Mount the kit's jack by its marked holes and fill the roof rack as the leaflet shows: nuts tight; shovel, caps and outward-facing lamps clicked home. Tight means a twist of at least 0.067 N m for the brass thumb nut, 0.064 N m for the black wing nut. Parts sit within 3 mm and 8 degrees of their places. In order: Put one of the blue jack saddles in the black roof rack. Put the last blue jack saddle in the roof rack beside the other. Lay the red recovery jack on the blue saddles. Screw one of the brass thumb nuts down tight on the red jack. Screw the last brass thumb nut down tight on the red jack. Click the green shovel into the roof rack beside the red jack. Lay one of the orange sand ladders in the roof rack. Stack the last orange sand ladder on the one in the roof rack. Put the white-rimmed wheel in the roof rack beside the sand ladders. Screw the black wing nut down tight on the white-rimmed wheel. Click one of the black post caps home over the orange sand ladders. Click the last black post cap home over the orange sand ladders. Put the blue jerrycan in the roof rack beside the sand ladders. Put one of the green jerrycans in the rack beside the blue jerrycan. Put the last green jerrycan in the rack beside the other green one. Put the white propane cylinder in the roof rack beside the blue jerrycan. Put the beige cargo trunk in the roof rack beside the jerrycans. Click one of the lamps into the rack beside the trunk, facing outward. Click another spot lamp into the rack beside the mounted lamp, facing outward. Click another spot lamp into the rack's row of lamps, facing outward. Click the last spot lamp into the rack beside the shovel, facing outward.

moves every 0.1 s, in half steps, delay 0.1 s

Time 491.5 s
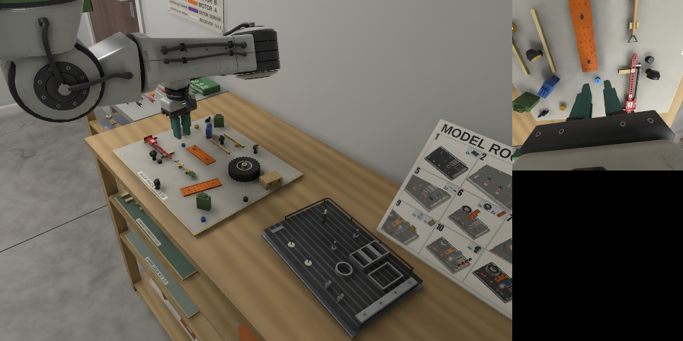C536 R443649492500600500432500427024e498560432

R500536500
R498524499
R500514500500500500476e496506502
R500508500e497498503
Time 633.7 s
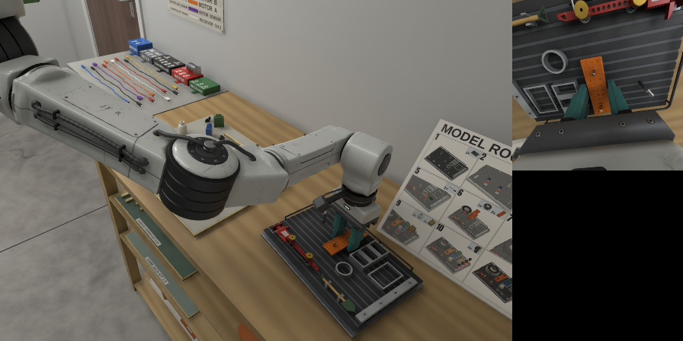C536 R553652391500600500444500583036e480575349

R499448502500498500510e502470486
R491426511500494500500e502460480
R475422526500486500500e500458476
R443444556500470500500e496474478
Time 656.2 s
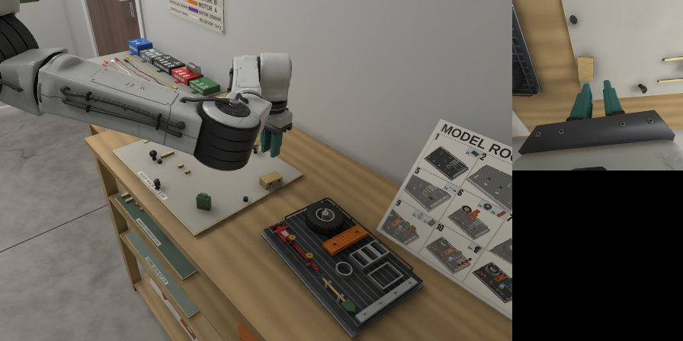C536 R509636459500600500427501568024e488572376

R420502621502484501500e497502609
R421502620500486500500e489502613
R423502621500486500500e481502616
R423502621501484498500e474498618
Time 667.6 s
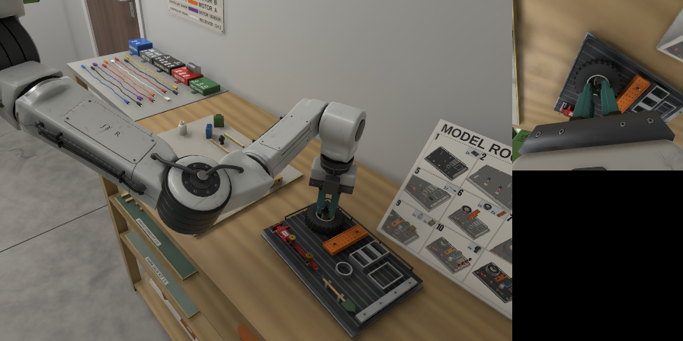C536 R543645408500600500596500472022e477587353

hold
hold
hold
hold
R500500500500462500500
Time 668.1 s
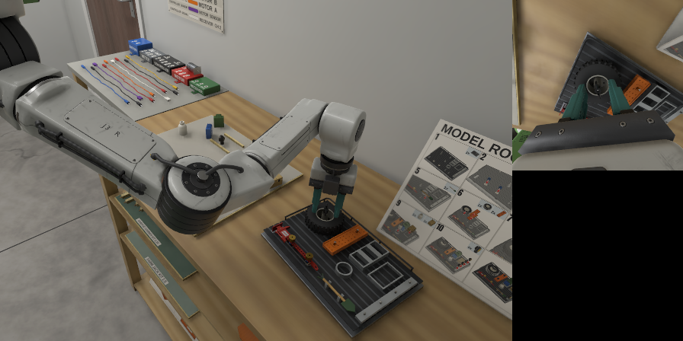C536 R543645408500600500596500472040e477587353

R500500500500422500500e505480491
R500498500500398500500
R500498500500388500500e508472491
R499500502502382501500
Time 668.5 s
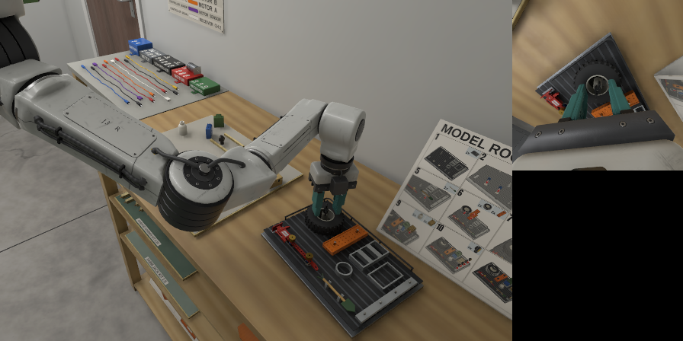C536 R543645408500600500596500528040e478584352

R500498500502380501500e508472491
R498500499500382500500
R500498500500382500500e508472494
R500498500500382500500
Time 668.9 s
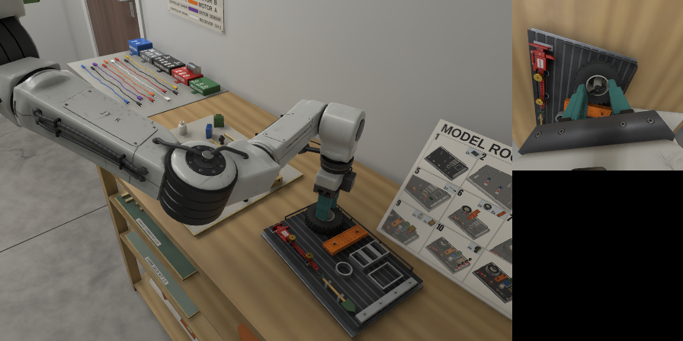C536 R543645408500600500541500591040e479579350

R500498500500382500500e508472497
R500500500500380500500
R500498500500380500500
R500500500500382500500e506480500
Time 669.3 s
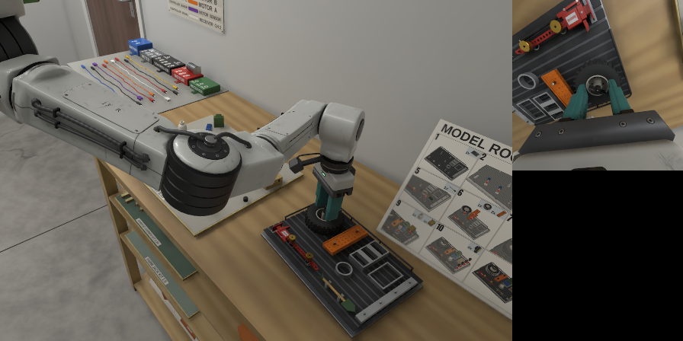C536 R543645408500600500457500590040e481573350

R500498500500382500500
R500498500499382502500
R500500500499382502500e504482501
R500500500500380500500
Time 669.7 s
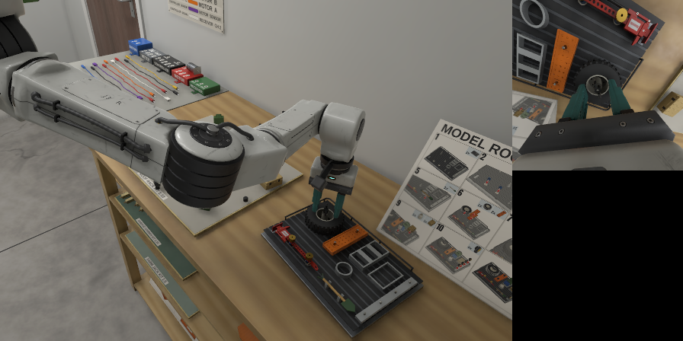C536 R543645408500600500404500526040e482570350

R500498500500380500500e503480497
R498498499500382500500
R500500500500382500500e503484500
R500500500500382500500
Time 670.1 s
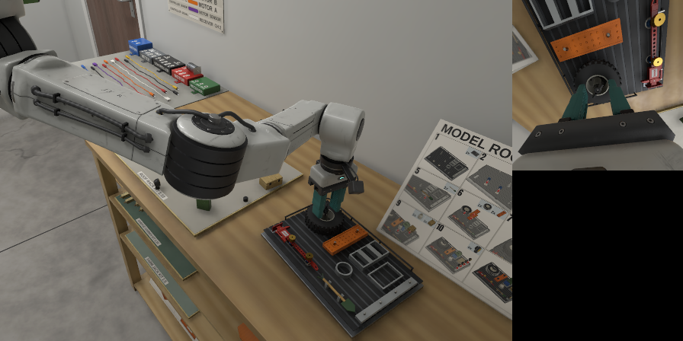C536 R543645408500600500417500444040e483566350

R500498500500382500500
R500498500502382501500e501484498
R500498500500380500500
R500498500500380500500
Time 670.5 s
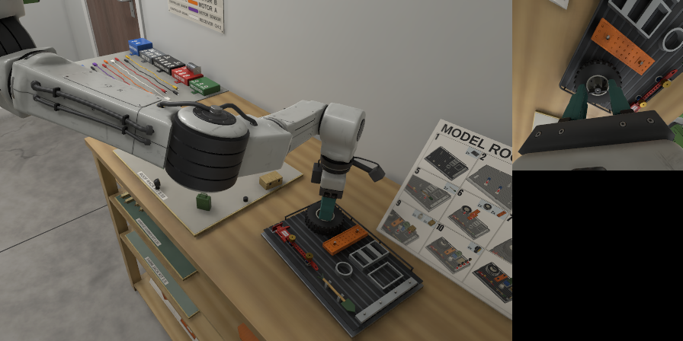C536 R543645408500600500489500401040e483563350

R497500500500386500466e503492503
R498500499500406500500
R500500500500430500500
R500500500500462500500
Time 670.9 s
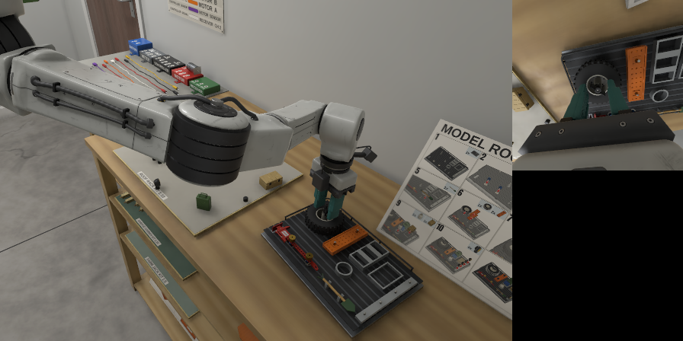C536 R543645408500600500560500420032e484561350

hold
hold
hold
hold
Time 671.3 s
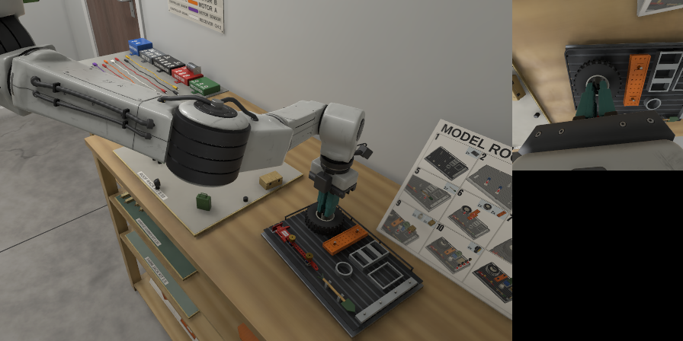C536 R543645408500600500568500427011e484561350

R500500500500500500500
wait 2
R500500500500538500500e500498500
R500500500500578500500
R500500500500602500500
R500500500500612500500e497506497
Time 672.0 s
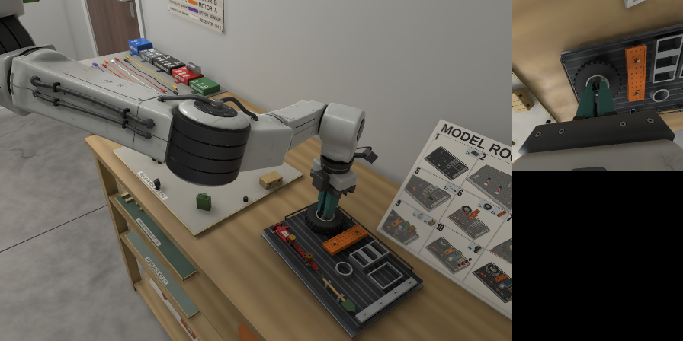C536 R543645408500600500546500411011e484562350

R500500500500618500500
R500500500500620500500
R500500500500620500500e497508497
R500500500500618500500
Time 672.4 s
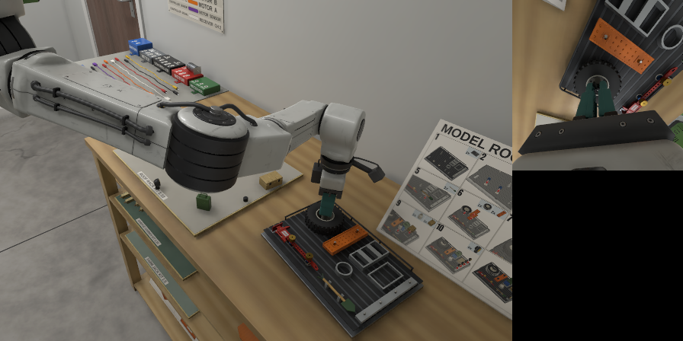C536 R543645408500600500465500406011e483564350

R500500500500618500500
R500500500500618500500e496514499
R500500500500618500500
R500500500500620500500
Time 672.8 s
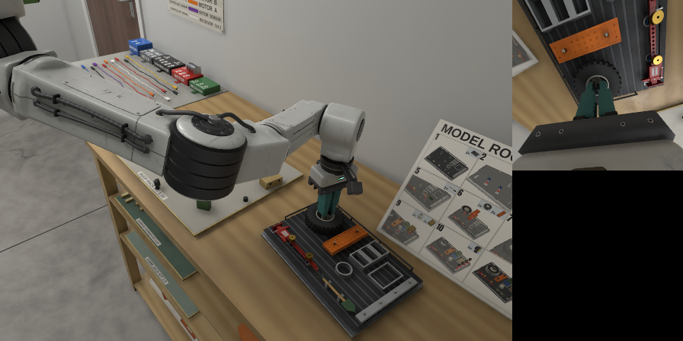C536 R543645408500600500406500465011e483566349

R500500500500620500500e496514499
R500500500500618500500
R500500500500618500500
R500500500500618500500e496518502
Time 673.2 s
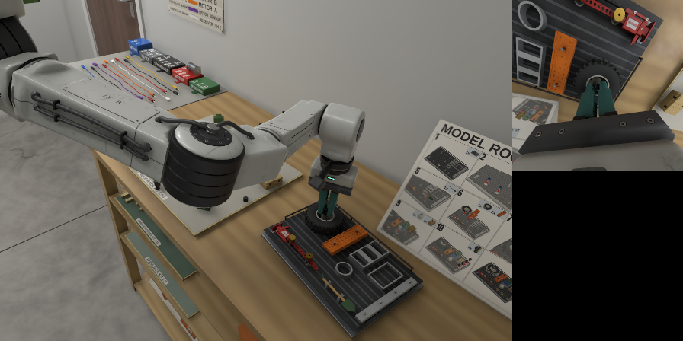C536 R543645408500600500413500549011e482570349

R500500500500618500500
R500500500500620500500e496520505
R500500500500620500500
R500500500500618500500e495520503
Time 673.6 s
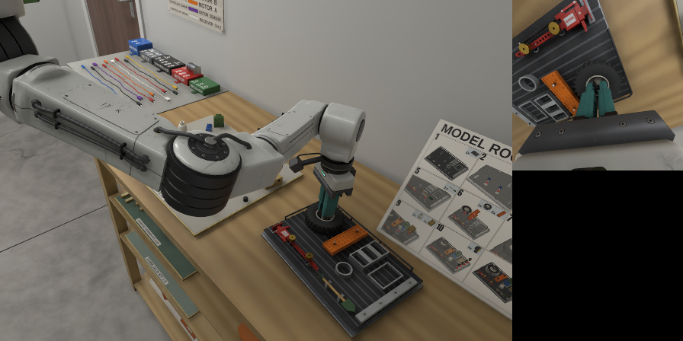C536 R543645408500600500481500598011e481574350

R500500500500618500500
R500500500498618499500e495522506
R500500500500620500500
R500500500500620500500e493524508
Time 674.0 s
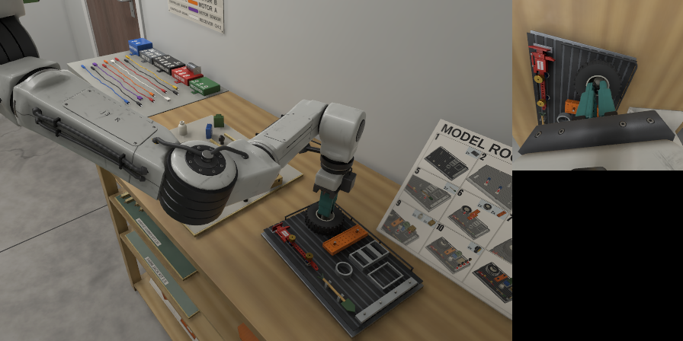C536 R543645408500600500562500579011e479579351

R500500500500618500500
R500500500500614500529e492526509
R500500500500594500500
R500500500500570500500
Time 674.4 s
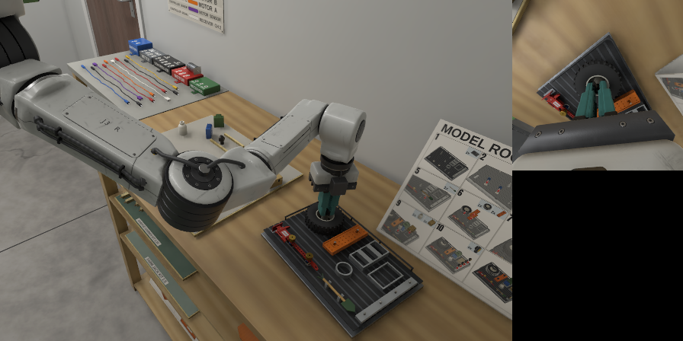C536 R543645408500600500600500505011e478585352

R500500500500538500500
hold
hold
hold
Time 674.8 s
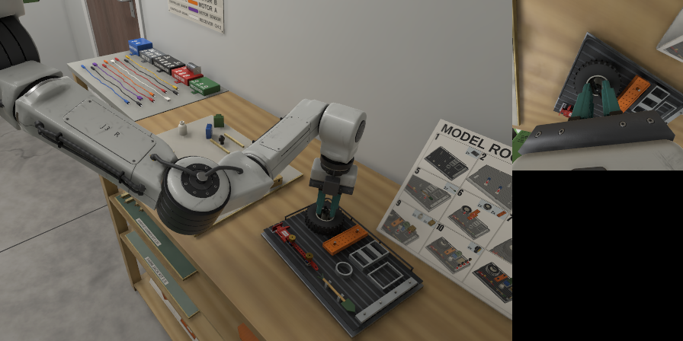C536 R543645408500600500596500473025e477587353

hold
hold
hold
R500498500500462500500e505484494
R500498500500422500500
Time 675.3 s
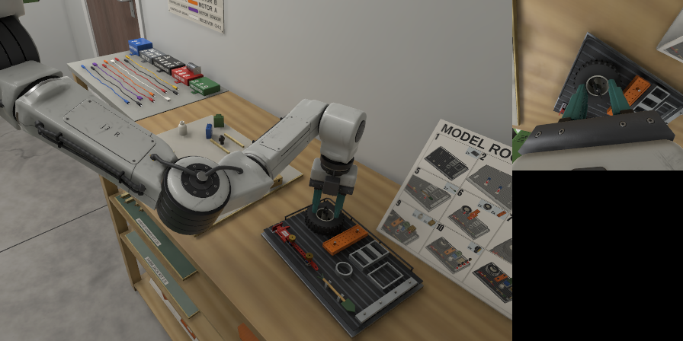C536 R543645408500600500596500473040e477587353

R498498499500398500500e509472489
R499500502500388500500
R500500500500382500500e509472492
R500500500500382500500
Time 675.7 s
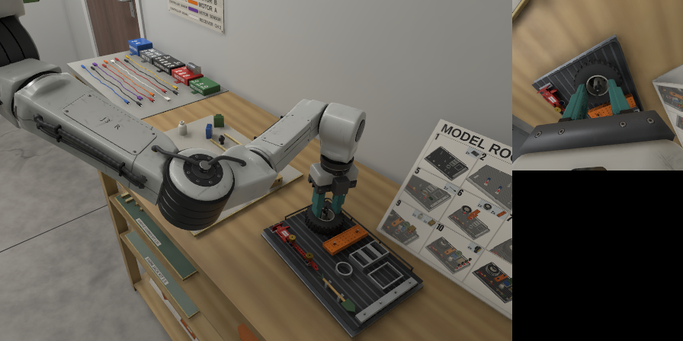C536 R543645408500600500592500539040e478582351

R498498499500382500500e508474494
R499498502500382500500
R500498500500382500500e508474497
R500500500500382500500
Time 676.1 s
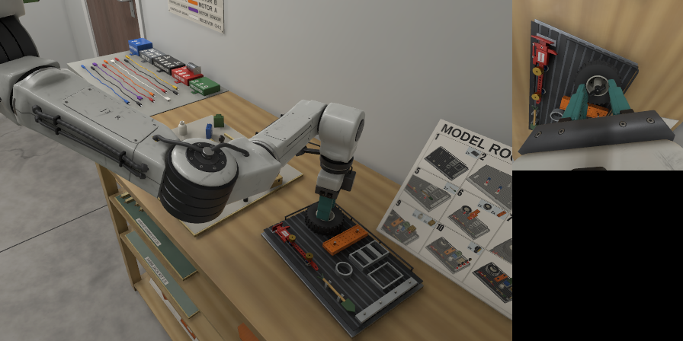C536 R543645408500600500531500595040e480577350

R500498500500380500500e508478499
R498500499499380502500
R500498500500382500500e507474498
R500500500500382500500
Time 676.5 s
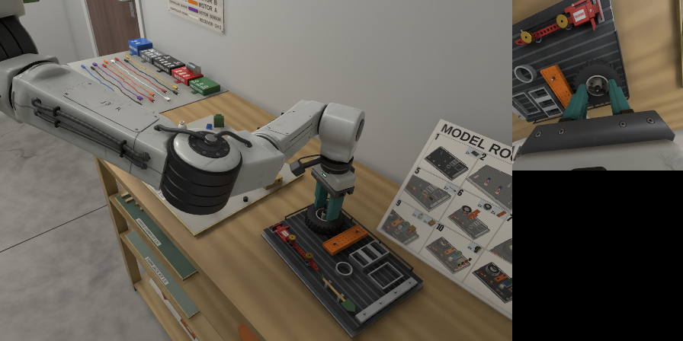C536 R543645408500600500447500585040e481572350

R500498500500382500500
R500500500499382502500e503482500
R500498500500382500500
R500498500500382500500
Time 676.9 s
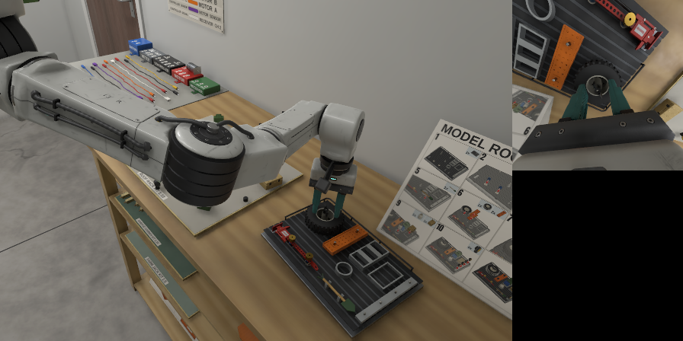C536 R543645408500600500401500516040e482568350

R498500499500382500500e506486502
R500500500500380500500
R500498500500380500500e504482501
R500498500500382500500
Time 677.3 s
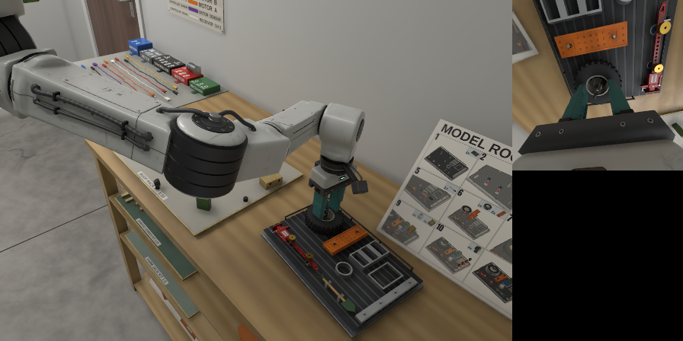C536 R543645408500600500424500435040e483565350

R500498500500382500500
R498500499500382500500e503488500
R500500500500382500500
R500498500500386500466
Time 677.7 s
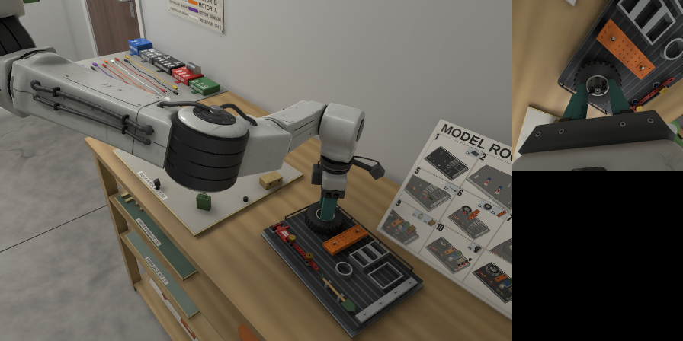C536 R543645408500600500500500400040e484563350

R500498500500406500500e502488501
R500500500500430500500
R500500500500462500500
hold
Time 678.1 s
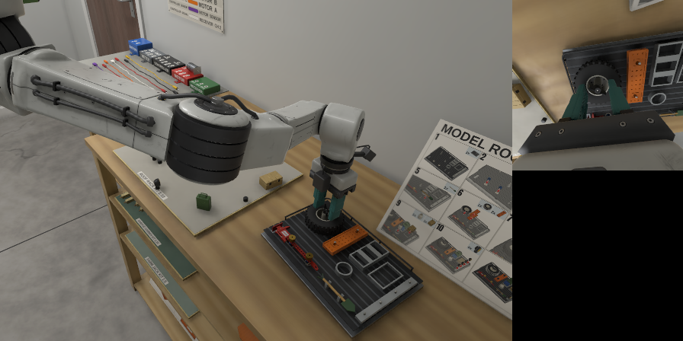C536 R543645408500600500563500423040e484561350

R500498500500498500500
R500498500
hold
hold
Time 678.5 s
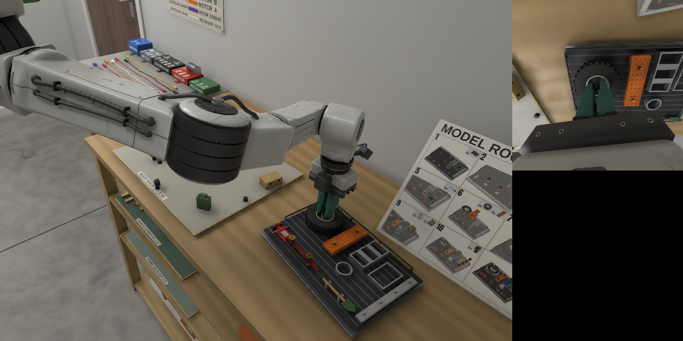C536 R543645408500600500568500427011e484561350

hold
R500498500500538500500
R500498500500578500500
R500498500500604500500e498506499
R500498500500614500500
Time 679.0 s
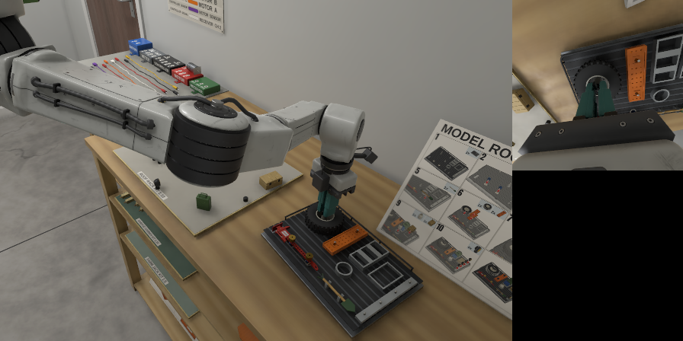C536 R543645408500600500546500411011e484562350

R500498500500618500500e497504497
R500498500500618500500
R500498500500618500500
R500498500500618500500e499512502
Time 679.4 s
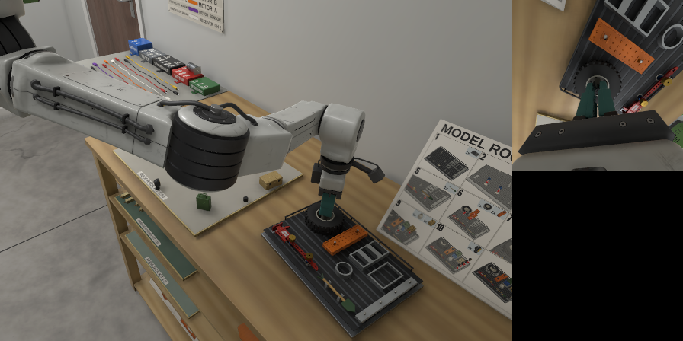C536 R543645408500600500464500407011e483564350

R500498500500618500500
R500498500500618500500e498508499
R500498500500618500500
R500500500500618500500
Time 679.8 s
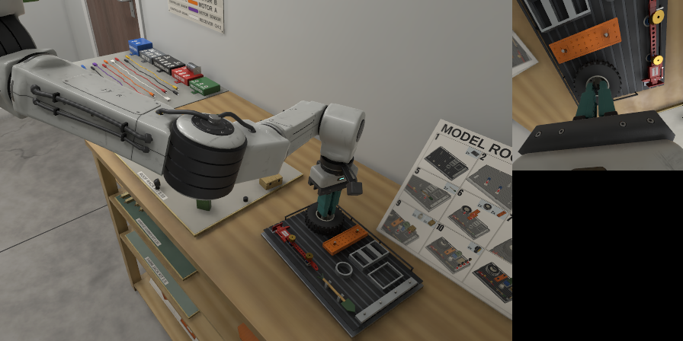C536 R543645408500600500406500466011e483566350

R500498500500620500500e497516503
R500498500500620500500
R500498500500618500500e497516503
R500498500500618500500
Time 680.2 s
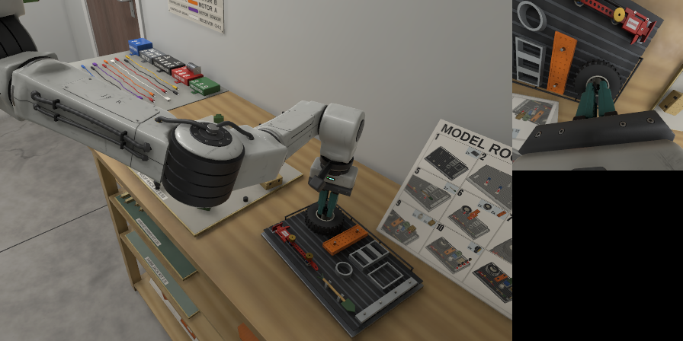C536 R543645408500600500413500549011e482570349

R500498500500618500500e497518503
R500498500500620500500
R500498500500620500500e496516502
R500498500500618500500
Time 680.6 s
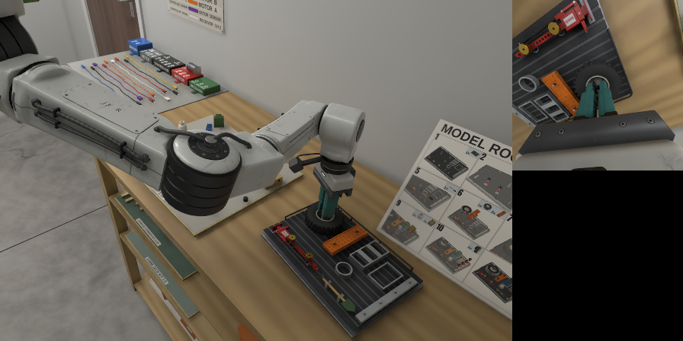C536 R543645408500600500481500598011e481574350

R500498500500618500500
R500500500500618500500e495522506
R500498500500618500500
R500498500500618500500e495522506
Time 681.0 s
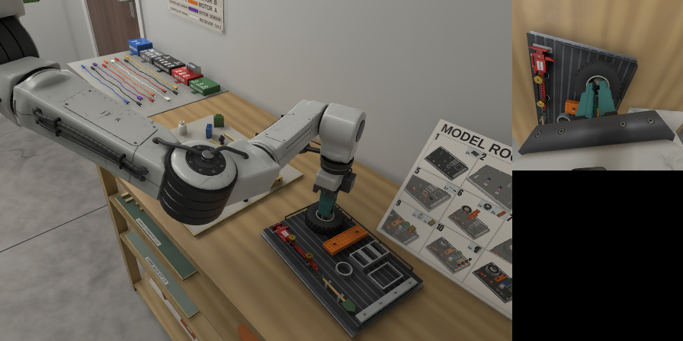C536 R543645408500600500562500579011e479579351

R500498500500620500500
R500500500500616500529e492526509
R500500500500594500500
R500500500500568500500
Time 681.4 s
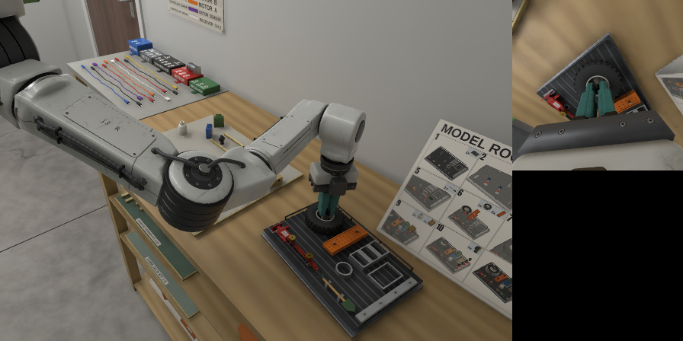C536 R543645408500600500600500505011e478584352

R500498500500538500500
hold
hold
hold
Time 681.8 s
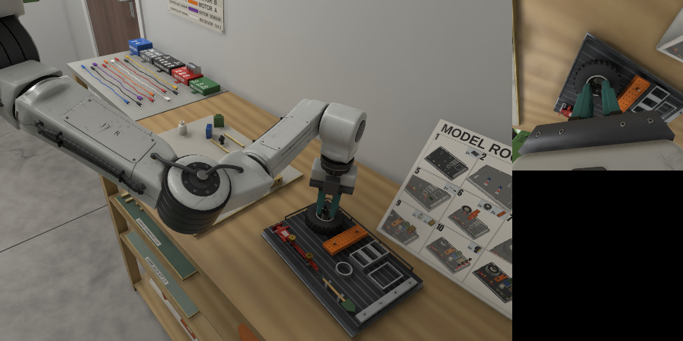C536 R543645408500600500596500472025e477587353

hold
hold
hold
R500500500500462500500e505484494
R500500500500422500500
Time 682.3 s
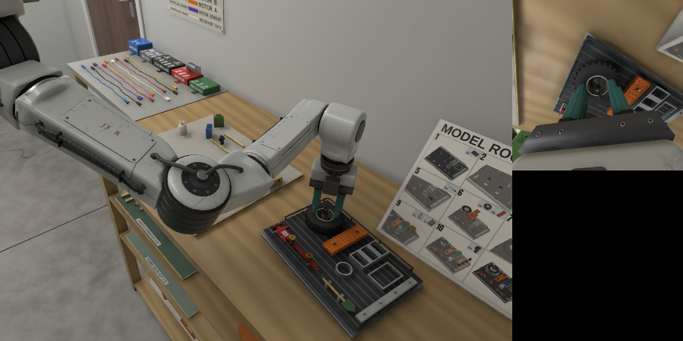C536 R543645408500600500596500473040e477587353

R498500499500398500500e509474489
R499500502500388500500
R500498500500382500500e509470492
R500498500500380500500
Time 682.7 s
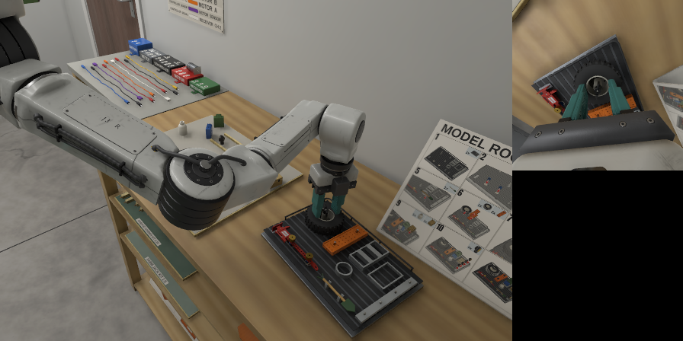C536 R543645408500600500592500539040e479582351

R501498498500382500500
R497500500500382500500e507476495
R500498500500382500500
R500498500500382500500e508474497
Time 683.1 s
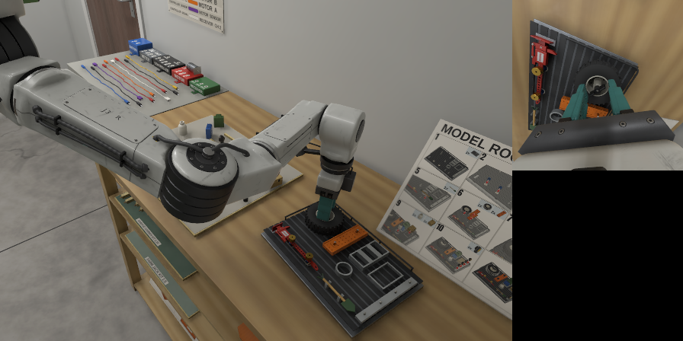C536 R543645408500600500530500595040e480577350

R500500500500380500500
R498498499500380500500
R500498500500382500500e506478500
R500500500499382502500
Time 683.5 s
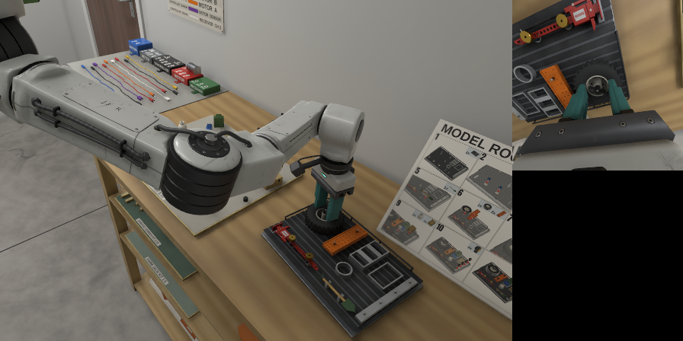C536 R543645408501600500447500585040e481572349

R500500500499382502500
R500500500500382500500e504480498
R500498500500382500500
R500498500500380500500
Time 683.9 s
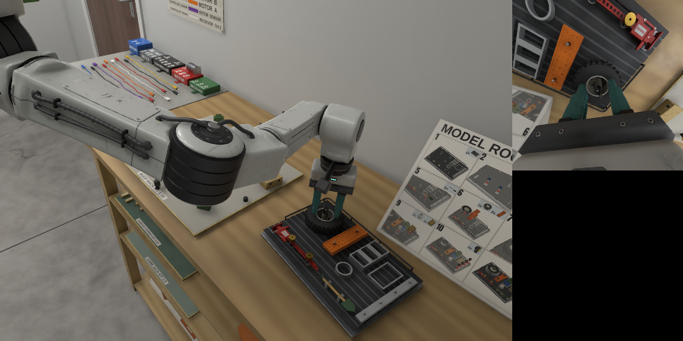C536 R543645408500600500401500516040e482568350

R499498502502380501500e503486500
R500498500500382500500
R498498499500382500500e504484501
R498500499500382500500
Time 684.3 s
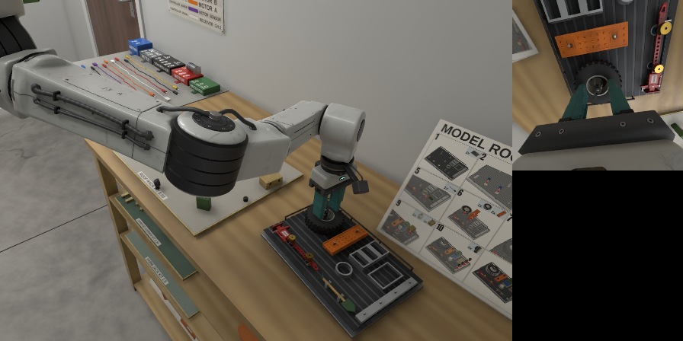C536 R543645408500600500424500435040e483565350

R500500500500382500500e505488504
R500500500500382500500
R500498500500382500500e505490504
R500498500500384500466
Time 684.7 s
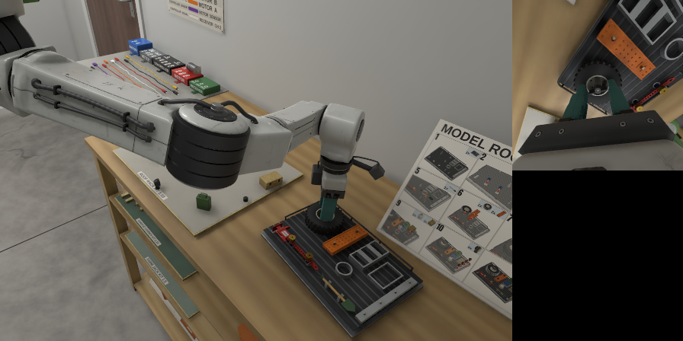C536 R543645408500600500500500400040e484563350

R500498500500404500500e503492503
R498500499500432500500
R500500500500462500500
R500500500
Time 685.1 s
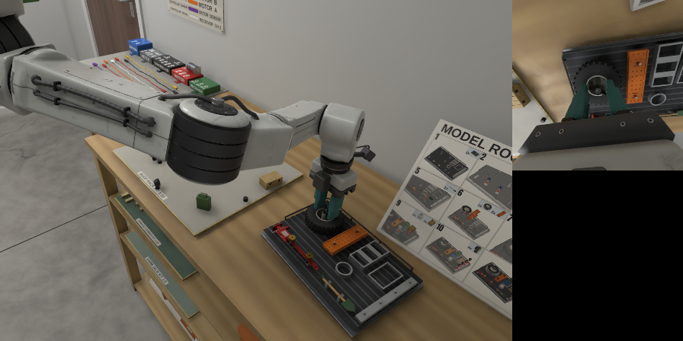C536 R543645408500600500564500423029e484561350

hold
hold
hold
hold
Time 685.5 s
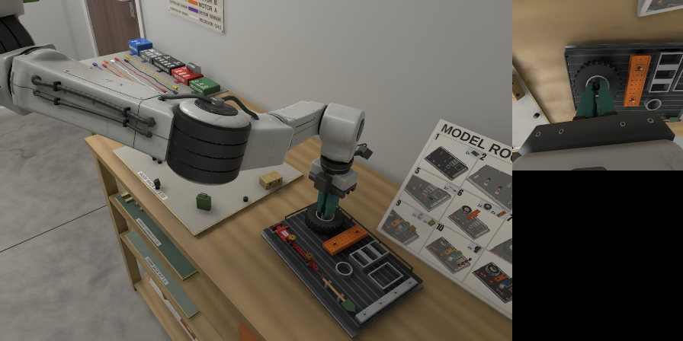C536 R543645408500600500568500427011e484561351

R500500500500538500500e500498500
R500500500500578500500
R500500500500604500500
R500500500500614500500e495506496
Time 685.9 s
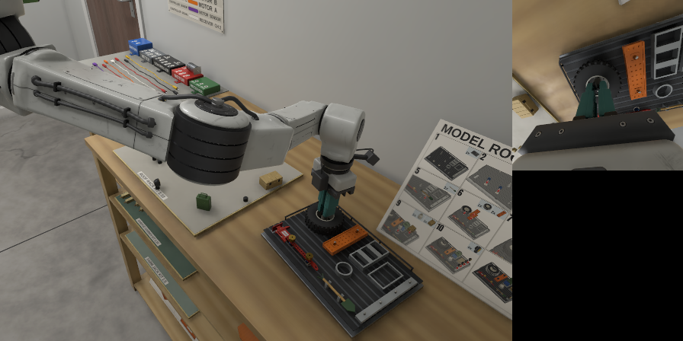C536 R543645408500600500538500407011e484561351

R500500500501618498500
R500500500501618498500
R499500502500618500500e495508496
R499500502500618500500
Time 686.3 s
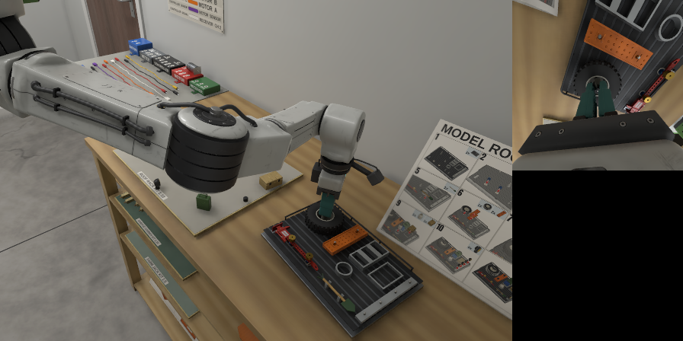C536 R543645408500600500455500411011e483564350

R499500502500618500500
R500500500500620500500e497514500
R500500500500620500500
R499500502500618500500e497512500
